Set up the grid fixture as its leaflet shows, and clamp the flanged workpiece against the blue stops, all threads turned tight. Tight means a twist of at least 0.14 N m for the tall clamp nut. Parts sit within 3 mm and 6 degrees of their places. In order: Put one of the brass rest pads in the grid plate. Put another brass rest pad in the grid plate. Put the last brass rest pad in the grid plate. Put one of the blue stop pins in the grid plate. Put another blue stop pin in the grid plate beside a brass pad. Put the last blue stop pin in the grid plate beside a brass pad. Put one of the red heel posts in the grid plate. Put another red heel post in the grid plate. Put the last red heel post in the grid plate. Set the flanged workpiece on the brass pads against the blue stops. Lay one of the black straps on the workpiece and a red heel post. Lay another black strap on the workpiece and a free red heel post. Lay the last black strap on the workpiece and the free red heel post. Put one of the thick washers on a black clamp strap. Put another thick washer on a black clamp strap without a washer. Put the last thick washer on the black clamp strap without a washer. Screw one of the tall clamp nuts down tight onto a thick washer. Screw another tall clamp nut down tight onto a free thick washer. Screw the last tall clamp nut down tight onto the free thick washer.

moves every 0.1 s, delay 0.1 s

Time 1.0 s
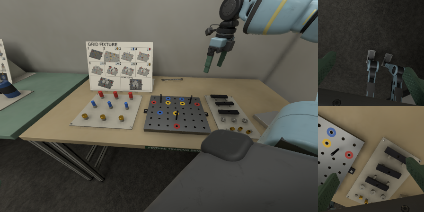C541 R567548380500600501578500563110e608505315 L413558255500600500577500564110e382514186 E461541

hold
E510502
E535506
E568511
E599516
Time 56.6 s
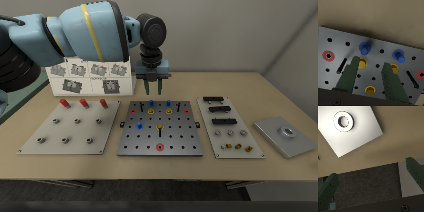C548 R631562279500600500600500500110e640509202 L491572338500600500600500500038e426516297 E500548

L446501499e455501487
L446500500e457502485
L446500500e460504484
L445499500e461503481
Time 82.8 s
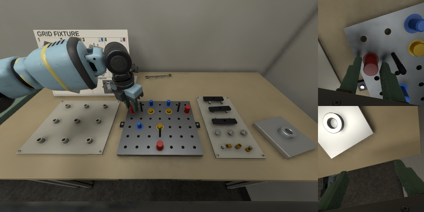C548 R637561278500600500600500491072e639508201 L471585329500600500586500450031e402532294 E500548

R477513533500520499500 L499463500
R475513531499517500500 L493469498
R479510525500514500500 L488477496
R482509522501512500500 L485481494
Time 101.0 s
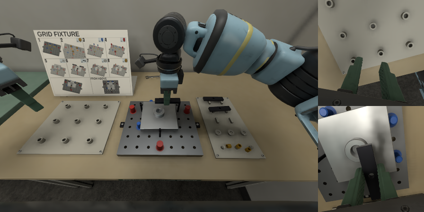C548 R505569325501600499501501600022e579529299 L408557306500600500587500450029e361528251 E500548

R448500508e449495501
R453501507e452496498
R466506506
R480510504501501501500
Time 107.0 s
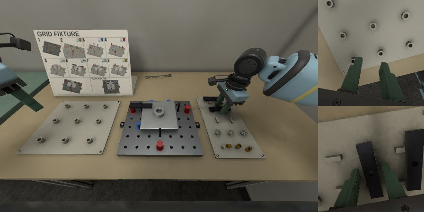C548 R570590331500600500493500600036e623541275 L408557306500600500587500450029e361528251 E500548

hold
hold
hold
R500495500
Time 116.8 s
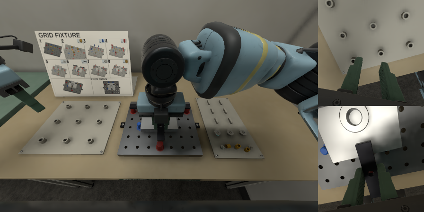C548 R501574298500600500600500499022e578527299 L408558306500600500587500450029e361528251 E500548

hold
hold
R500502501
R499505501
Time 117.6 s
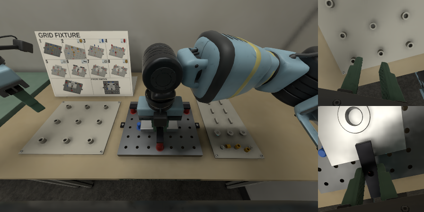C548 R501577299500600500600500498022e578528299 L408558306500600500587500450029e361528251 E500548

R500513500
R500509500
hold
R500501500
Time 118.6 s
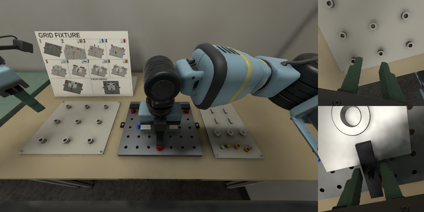C548 R501582299500600501600500498032e578532299 L408558306500600500587500450029e361528251 E500548

R500493500
R500482500
R508476500500500500504
R523477502
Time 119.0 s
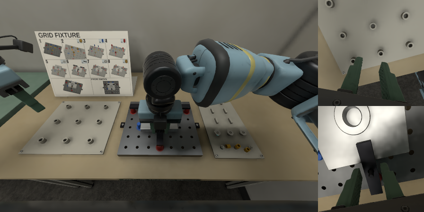C548 R501578299500600500600500498032e579529299 L408558306500600500587500450029e361528251 E500548

R538484503e536492491
R548493504e545497485
R552499504e549502482
R553500504e548505478
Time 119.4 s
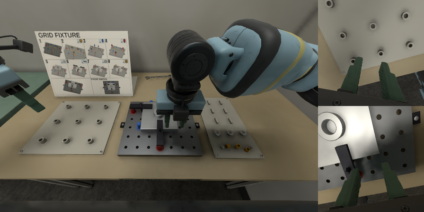C548 R516572300500600501600500498036e592527295 L408558306500600500587500450029e361528251 E500548

R552500504e546507475
R553500504e546506471
R552501504e541504469
R551503504
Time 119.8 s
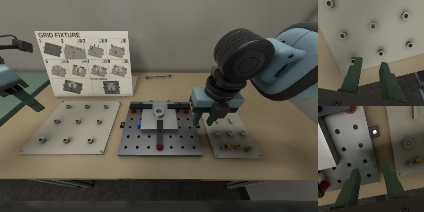C548 R539572301499600500600501498036e613529284 L408558306500600500587500450029e361528251 E500548

R543510503
R528520502
R513526501
R504526501
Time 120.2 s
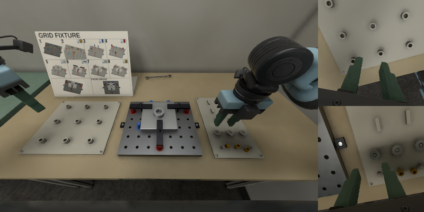C548 R557578303500600500600500498036e627535271 L408558306500600500587500450029e361528251 E500548

R501519500
hold
hold
hold
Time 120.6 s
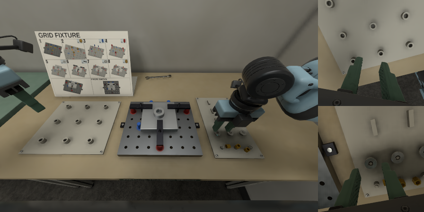C548 R558585303500600500600500498036e627537271 L408558306500600500587500450029e361528251 E500548

R500508501500500500497
R500516501
R500518501
R500514500
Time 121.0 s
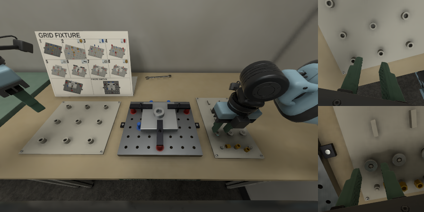C548 R558588303500600500600500498033e628539271 L408558306500600500587500450029e361528251 E500548

R500508500
hold
hold
hold
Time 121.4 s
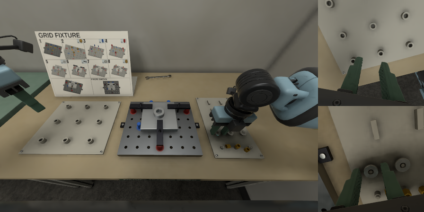C548 R558592303500600500600500498033e628541270 L408558306500600500587500450029e361528251 E500548

R500500500500500500479
hold
hold
hold
R500495500
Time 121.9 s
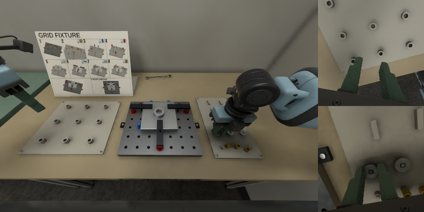C548 R558592303500600500600500498022e628541270 L408558306500600500587500450029e361528251 E500548

R500485500
R499474500e498487502
R499464500e498481502
R493461503e492481508
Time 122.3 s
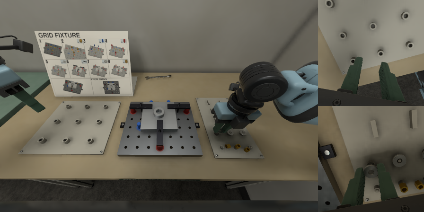C548 R558586303500600500600500498022e627538271 L408558306500600500587500450029e361528251 E500548

R481466507e482483518
R467478512e471487528
R455490515e461491534
R450498517e456494534
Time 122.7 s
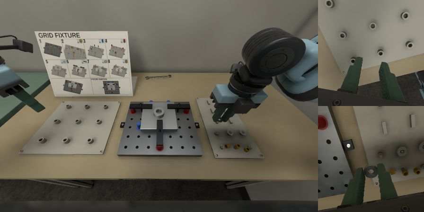C548 R550572306500600500600500498022e620531278 L408558306500600500587500450029e361528251 E500548

R449500518e453495531
R448501517e453496527
R448501517
R449501517
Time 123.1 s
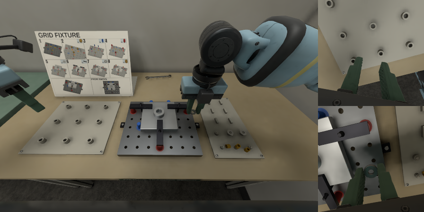C548 R528571313500600500600500498022e601528291 L408558306500600500587500450029e361528251 E500548

R449500517
R448500518
R449501518e447495509
R449501517
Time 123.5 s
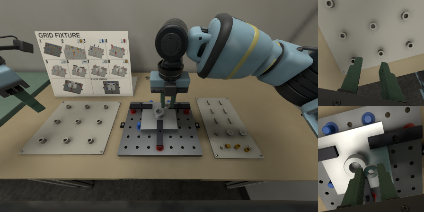C548 R506571321500600499600500498022e578528299 L408558306500600500587500450029e361528251 E500548

R451500517
R459504514
R472509510
R486510506
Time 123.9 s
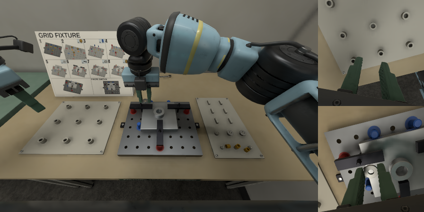C548 R485572328500600499600500498022e556527300 L408558306500600500587500450029e361528251 E500548

R496505503
hold
hold
R501503500
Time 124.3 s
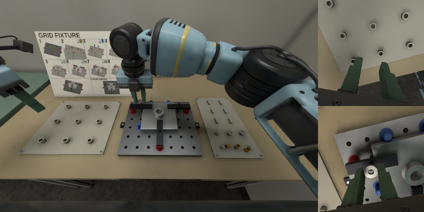C548 R481574329500600500600500498022e552529300 L408558306500600500587500450029e361528251 E500548

R501506499
R501508499
R500508500
R500508500
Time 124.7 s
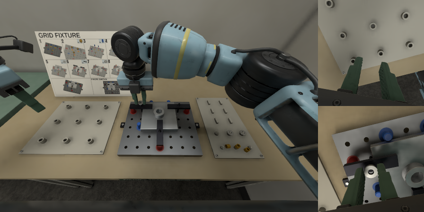C548 R482577329500600500600500498022e553530300 L408558306500600500587500450029e361528251 E500548

R500508500
R500506500
hold
R500500500
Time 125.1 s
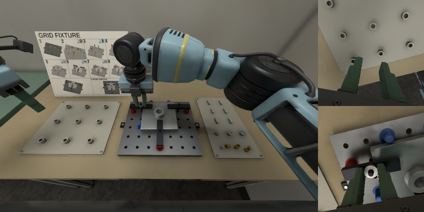C548 R482580329500600500600500498022e553532300 L408558306500600500587500450029e361528251 E500548

hold
R500500500500500500510
R500500500500500500509
hold
hold
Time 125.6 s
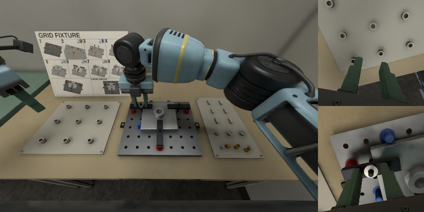C548 R482580329500600500600500498031e553532300 L408558306500600500587500450029e361528251 E500548

R500498500
R501488500
R504479499500500500505e503486499
R520481494e520487501
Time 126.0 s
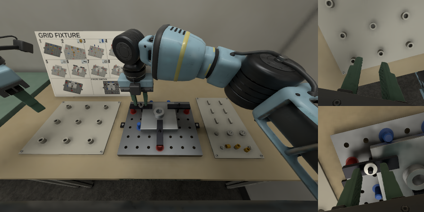C548 R482576329500600500600500498031e553531300 L408558306500600500587500450029e361528251 E500548

R537489489e542493501
R548495487
R551499486
R551501485
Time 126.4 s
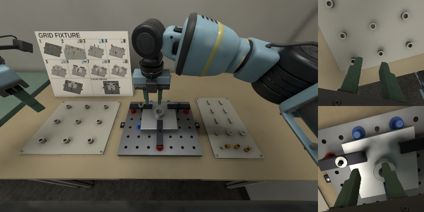C548 R498572324500600501600500498036e568527300 L408558306500600500587500450029e361528251 E500548

R551500485
R551500485e548501487
R551500485e549501483
R551500486e547502480
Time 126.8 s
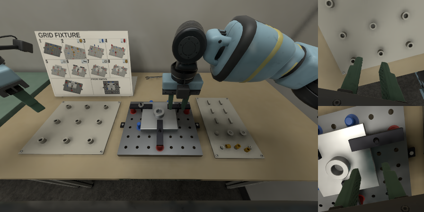C548 R520572318500600501600500498036e590528296 L408558306500600500587500450029e361528251 E500548

R551500486e545502477
R551500485
R551500485
R550501485
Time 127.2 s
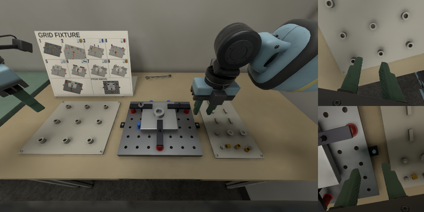C548 R542572311499600501600501498036e610529286 L408558306500600500587500450029e361528251 E500548

R549501486
R549502486
R546505487
R533515490e521505471
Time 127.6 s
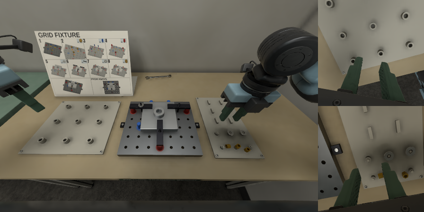C548 R563573305500600500600500498036e627533270 L408558306500600500587500450029e361528251 E500548

R519524495
R508527498
R502523500
R500513500
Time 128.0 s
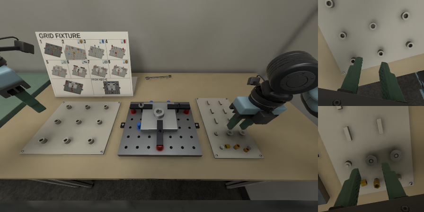C548 R570583303500600500600500498036e634537261 L408559306500600500587500450029e361528251 E500548

hold
hold
hold
R500508500500500500497e500508501 Le501505503
R500516500e501512500
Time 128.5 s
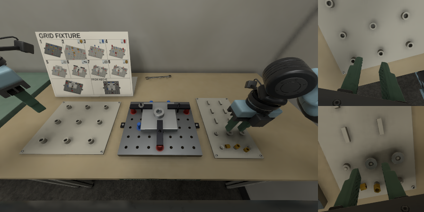C548 R570585303500600500600500498036e634538261 L408559306500600500587500450029e361528251 E500548

R500518500e500508500
R500513500
R500508500
hold
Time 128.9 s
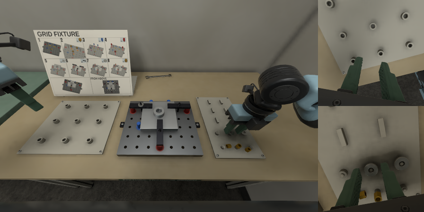C548 R570590303500600500600500498033e635540260 L408557306500600500587500450029e361528251 E500548

hold
hold
R500500500500500500479
hold
hold
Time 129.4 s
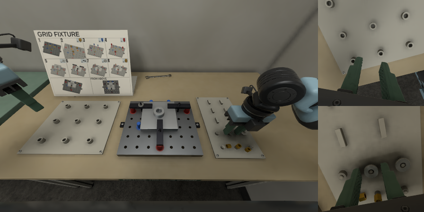C548 R570591303500600500600500498029e635540260 L408557306500600500587500450029e361528251 E500548

hold
R500495500
R500486500
R500475500
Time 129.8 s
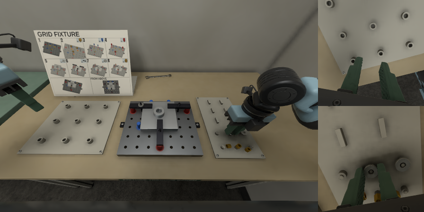C548 R570590303500600500600500498022e635540260 L408557306500600500587500450029e361528251 E500548

R500465500
R494462503
R483465509
R470477516
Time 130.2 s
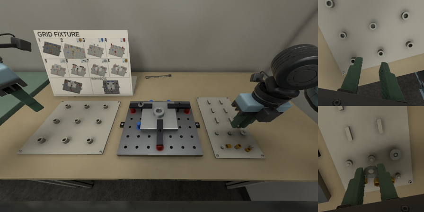C548 R569576303500600500600500498022e633536262 L408557306500600500587500450029e361528251 E500548

R460490521e468490538
R454498524e464490538
R453500525
R453500524
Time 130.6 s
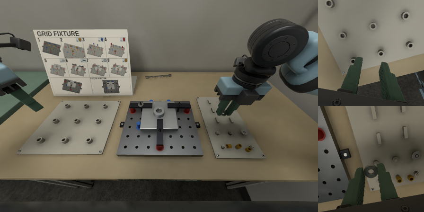C548 R554570311500600499600500498022e621531277 L408557306500600500587500450029e361528251 E500548

R453501524
R454501524
R455502523
R463505519
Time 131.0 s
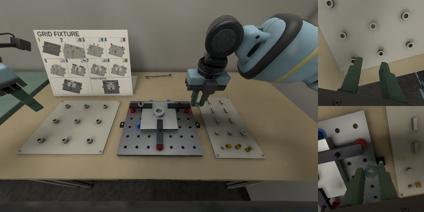C548 R534570322500600499600500498022e602530291 L408557306500600500587500450029e361528251 E500548

R476509513
R488509507
R496505503
R499501501
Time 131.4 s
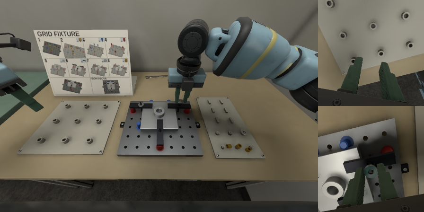C548 R522573328500600500600500498022e591531296 L409557306500600500587500450029e361528251 E500548

hold
hold
R501503500
R501506500e500499500
R501508500
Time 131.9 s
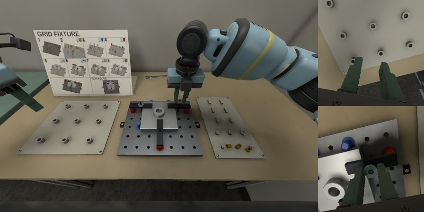C548 R522574328500600500600500498022e591531296 L408557306500600500587500450029e361528251 E500548

R500507500
R500508500
R500508500
hold
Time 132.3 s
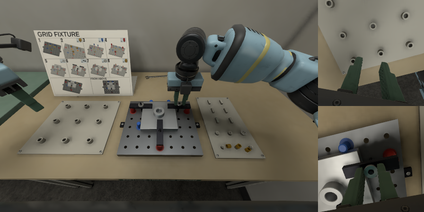C548 R522577328500600500600500498022e591532296 L408557306500600500587500450029e361528251 E500548

hold
R500500500
hold
R500500500500500500510
R500500500500500500509
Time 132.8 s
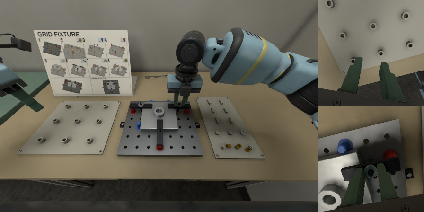C548 R522579328500600500600500498023e591533296 L408557306500600500587500450029e361528251 E500548

hold
hold
R500498500
R500489500
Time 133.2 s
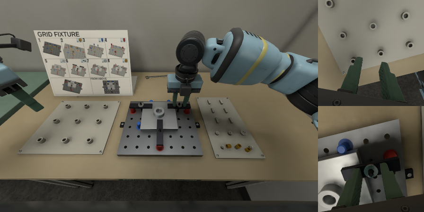C548 R522579328500600500600500498031e591533296 L408557306500600500587500450029e361528251 E500548

R503479499500500500505
R517481492
R534489485
R545496482e542500480
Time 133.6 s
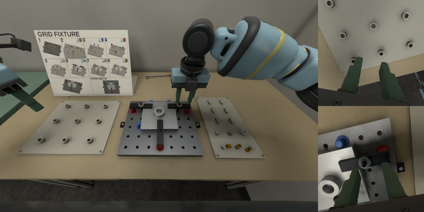C548 R527572326500600500600500498036e594531295 L409557306500600500587500450029e361528251 E500548

R547499481e543499476
R546500481
R546500481
R547500480
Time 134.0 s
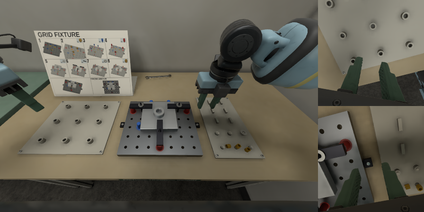C548 R549571317500600501600500498036e616532281 L408558306500600500587500450029e361528251 E500548

R547500480
R547500481
R546501481
R544503481
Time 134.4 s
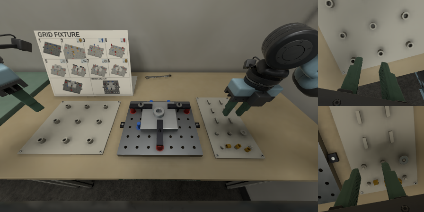C548 R567571309500600500600500498036e628533269 L408558306500600500587500450029e361528251 E500548

R541506483
R530515488
R517524493
R506526497
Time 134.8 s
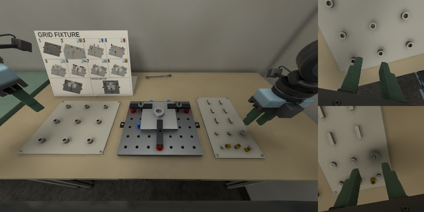C548 R582576303500600500600500498036e638536254 L408558306500600500587500450029e361528251 E500548

R501522499
R500513500
hold
hold
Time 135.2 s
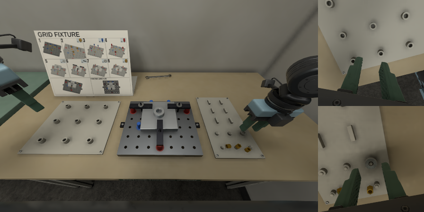C548 R583584302500600500600500498036e639539251 L408558306500600500587500450029e361528251 E500548

hold
R500508500500500500497e500498500
R500516500
R500516500
R500513500
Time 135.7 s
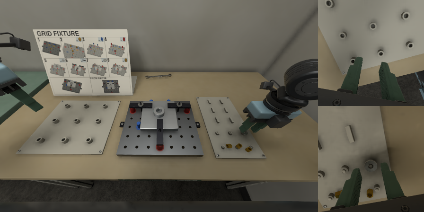C548 R583586302500600500600500498033e640538250 L408557306500600500587500450029e361528251 E500548

R500508500
R500503500
hold
hold
R500500500500500500479
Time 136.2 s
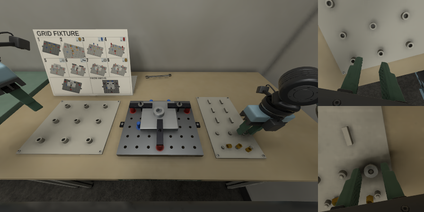C548 R583590302500600500600500498033e640539250 L408557306500600500587500450029e361528251 E500548

hold
hold
hold
R500494500
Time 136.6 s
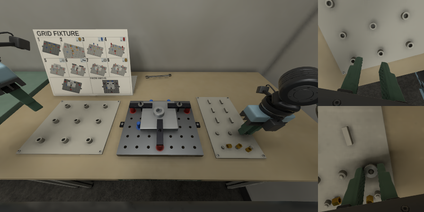C548 R583590302500600500600500498022e640539250 L408557306500600500587500450029e361528251 E500548

R500485500
R500474501
R499464501
R491462500
